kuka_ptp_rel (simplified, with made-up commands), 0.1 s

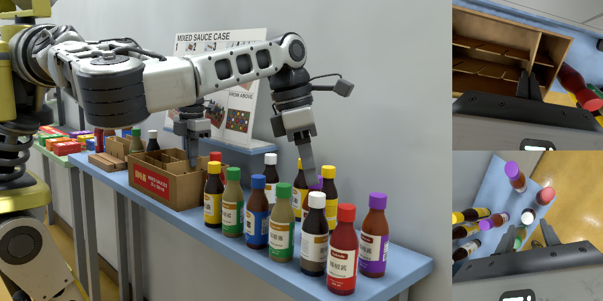R joints 130 104 -120 101 -108 90 -136, 336 -578 187, 18 -19 -97, -71 -70 0, 50. L joints 91 -12 -105 73 -85 76 -97, 388 -132 106, 0 0 -100, -1 -100 0, 2. Torso joints 429. Base. Camera -213 -1031 390, 61 76 -23, 78 -62 0

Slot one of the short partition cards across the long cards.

L: PTP_REL {A1 -0.77, A2 -0.24, A3 -0.54, A4 -0.44, A5 -0.50, A6 -0.56, A7 -0.05}
L: GRIP(0.0)
